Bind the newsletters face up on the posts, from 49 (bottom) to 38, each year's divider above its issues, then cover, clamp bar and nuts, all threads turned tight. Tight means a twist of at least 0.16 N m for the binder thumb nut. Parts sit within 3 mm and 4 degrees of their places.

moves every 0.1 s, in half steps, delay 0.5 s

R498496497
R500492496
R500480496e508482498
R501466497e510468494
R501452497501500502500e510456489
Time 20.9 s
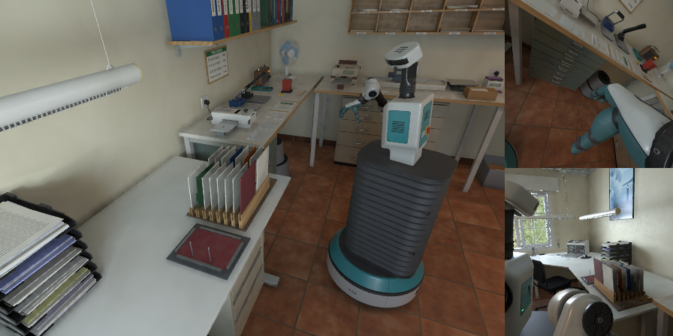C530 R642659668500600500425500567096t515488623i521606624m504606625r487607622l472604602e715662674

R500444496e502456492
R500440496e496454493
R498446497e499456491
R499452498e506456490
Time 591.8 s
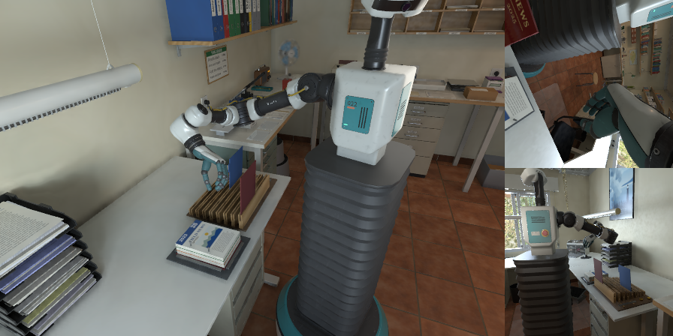C530 R464626443495582443600503496014t515532624i521561625m504562625r488562622l473563609e486596532

B483504492
B492502496
B497499498
B497495497
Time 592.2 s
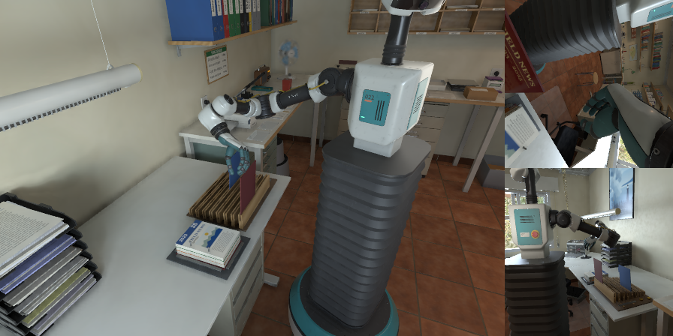C530 R480626465491582443599503489014t515532624i521561625m504562625r488562622l473563609e508596551

B495490495
B492485493
B488480491
B485477489
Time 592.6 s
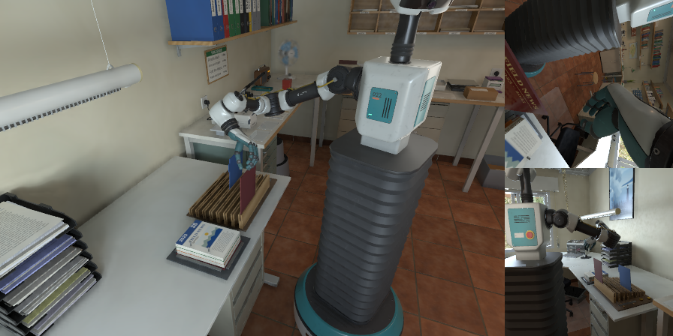C530 R487626472490582443599503486014t515532624i521561625m504562625r488562622l473563609e516596558

B483473487
B481471485
B480468484
B478466483
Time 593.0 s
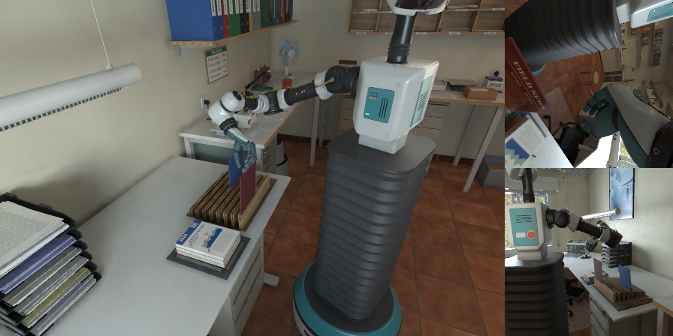C530 R484627477489582444599503485014t515532624i521561625m504562625r488562622l473563609e516596564

B477464482
B477464481
B477463481
B477464482
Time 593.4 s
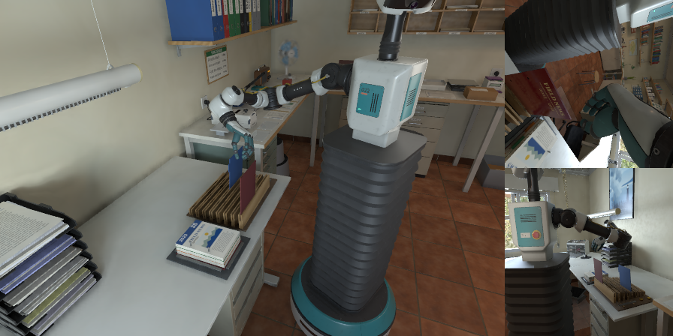C530 R481626495487582444598503481014t515532624i521561625m504562625r488562622l473563609e516596580

B478465483
B479466483
B480469484
B482472486
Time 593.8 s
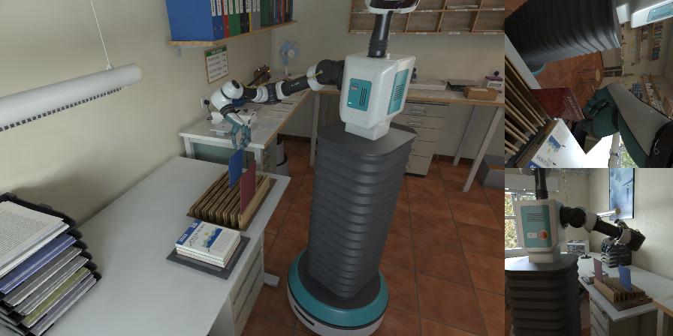C530 R478626519484582445597503476014t515532624i521561625m504562625r488562622l473563609e518596602

B484475487
B487478489
B489482491
B492487494
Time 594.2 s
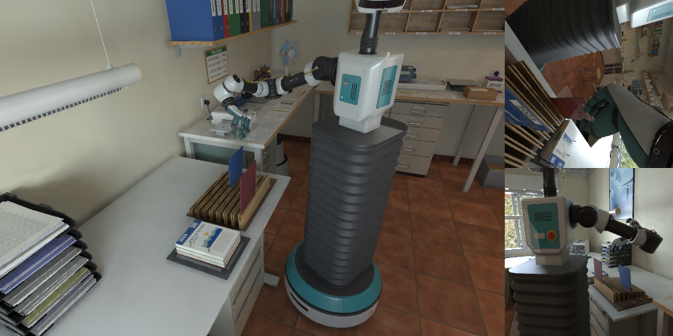C530 R476626543481582446596503471014t515532624i521561625m504562625r488562622l473563609e520596624

B494492496
hold
hold
hold
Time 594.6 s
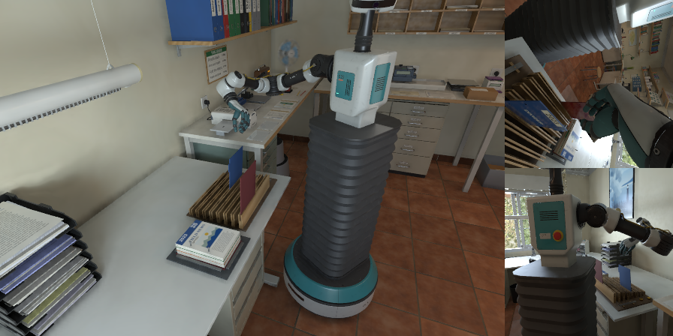C530 R476626561479582447595503468014t515532624i521561625m504562625r488562622l473563609e522596640

hold
hold
hold
hold
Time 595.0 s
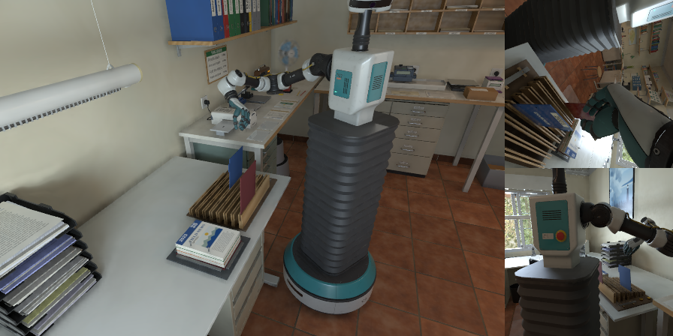C530 R476626567479582447594503466014t515532624i521561625m504562625r488562622l473563609e523596645

hold
hold
R502506499
R503518501499498498500
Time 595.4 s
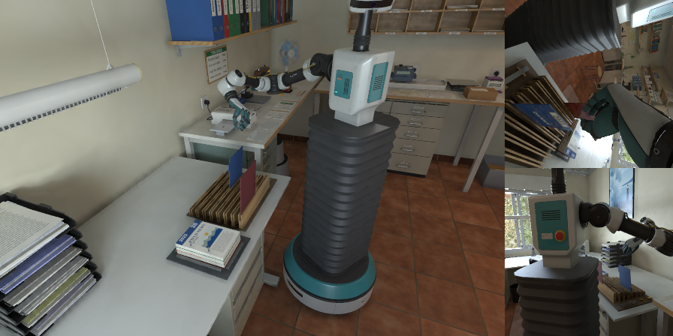C530 R476626567479582447594503466014t515532624i521561625m504562625r488562622l473563609e523596645

R502538503498498497500
R502554503499496494500
R505568504499494494500
R506576503499494494500
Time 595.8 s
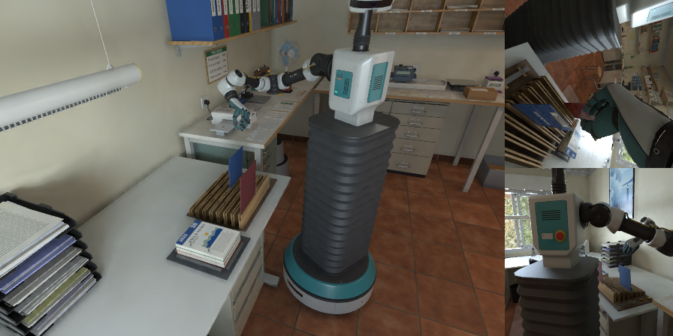C530 R476626567479582447594503466014t515532624i521561625m504562625r488562622l473563609e523596645

R505574504500496496500
R504564502500498496500
R501550502
R498540501
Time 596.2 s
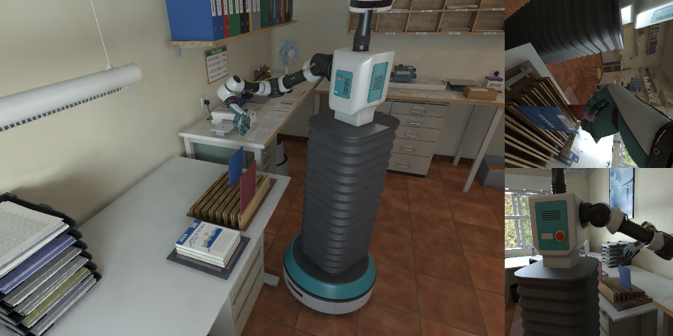C530 R476635568482582445595499468014t515532624i521561625m504562625r488562622l473563609e525600644

R497530502500498500500
R494524501
R494518501
R494512501
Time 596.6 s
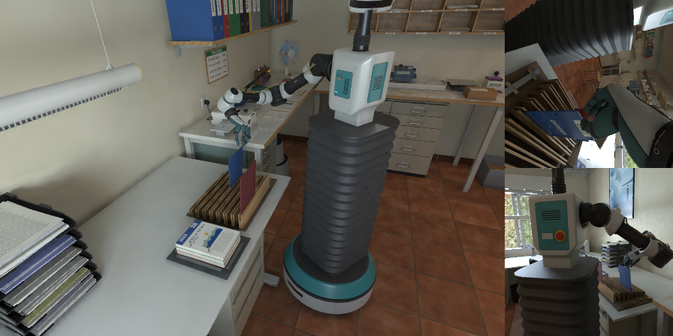C530 R477649569487582444596496471014t515532624i521561625m504562625r488562622l473563609e527609638

R497508502
R498504501
hold
hold
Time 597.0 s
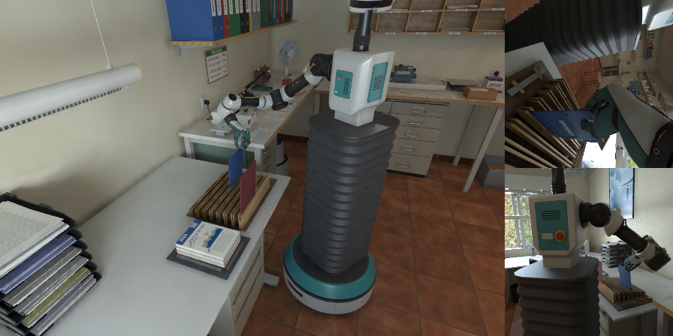C530 R476656569487582444596495472014t515532624i521561625m504562625r488562622l473563609e528614634

hold
hold
hold
R503498501
